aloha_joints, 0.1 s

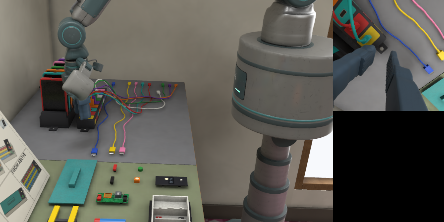R joints -12 66 76 -1 43 -18, 647 125 63, -9 -3 -100, -49 87 2, 25. Torso joints 325. Base. Camera 444 1160 539, -4 -91 -40, -100 2 4
[-0.203, 1.144, 1.331, -0.009, 0.756, -0.307, 0.28, 0.325, 0.000, 0.000, 0.000]

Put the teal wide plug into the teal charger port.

[-0.204, 1.133, 1.370, -0.032, 0.703, -0.636, 0.28, 0.325, 0.000, 0.000, 0.000]
